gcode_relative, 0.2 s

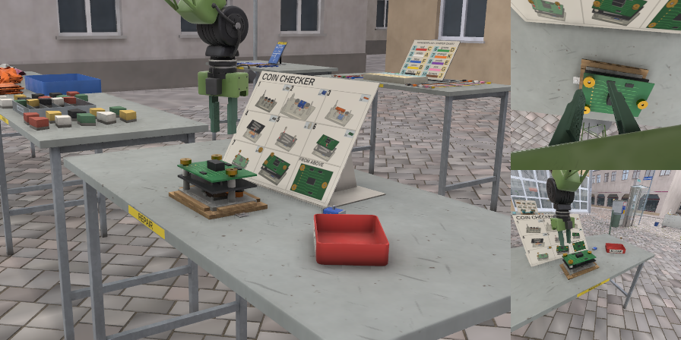R 921 142 996, 0 0 -100, 41 -91 0, 37. Base. Camera 264 -1070 1245, 51 83 -24, 85 -52 0

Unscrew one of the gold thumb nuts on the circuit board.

G91 G1 X-5.2 Y5.0 Z-13.5 A0.0 B0.0 C-0.7 S37.5
